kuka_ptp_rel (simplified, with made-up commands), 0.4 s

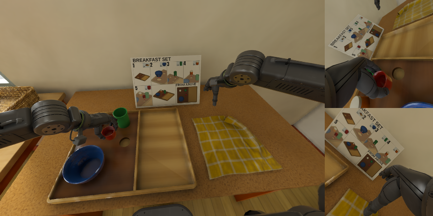R joints 116 66 -108 120 71 -68 58, 508 -255 175, 0 0 -100, 100 0 0, 81, tips 13 -10 103, 18 89 104, 3 90 105, -11 90 102, -24 88 86. L joints 103 72 -108 135 72 -50 29, 416 177 100, 0 1 -100, -75 66 1, 41, tips 13 -13 104, 18 -65 105, 4 -67 105, -10 -61 102, -23 -62 92. Torso joints 613. Base. Camera 133 -8 505, 70 -7 -71, -10 -99 0

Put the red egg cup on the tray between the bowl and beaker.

R: PTP_REL {A1 0.05, A2 0.07, A3 0.02, A4 0.15, A5 -0.02, A6 -0.07, A7 0.07}
L: PTP_REL {A1 -6.12, A2 -5.14, A3 -0.82, A4 -0.44, A5 -9.46, A6 2.11, A7 6.03}
L: GRIP(25.8)
L: SET_thumb({thumb_x -1.2, thumb_y 0.0, thumb_z -0.5})
